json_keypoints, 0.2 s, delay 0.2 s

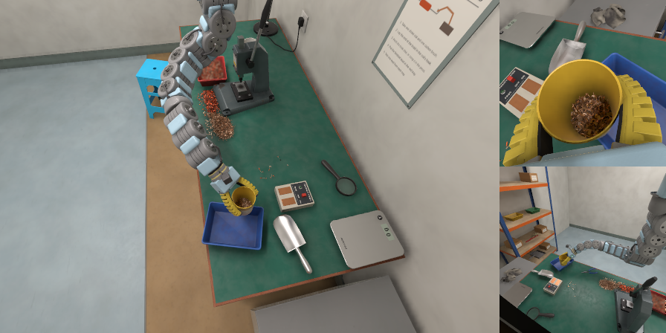R 678 84 123, 53 62 -58, 76 -65 0, 70. Base. Camera 970 58 844, -52 5 -85, 4 100 3
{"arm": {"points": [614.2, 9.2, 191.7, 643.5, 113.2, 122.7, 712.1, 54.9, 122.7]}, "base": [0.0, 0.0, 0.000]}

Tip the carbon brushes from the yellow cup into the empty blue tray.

{"arm": {"points": [613.4, 9.7, 191.5, 644.9, 111.8, 122.4, 709.2, 57.0, 122.4]}, "base": [64.3, 11.7, -0.029]}
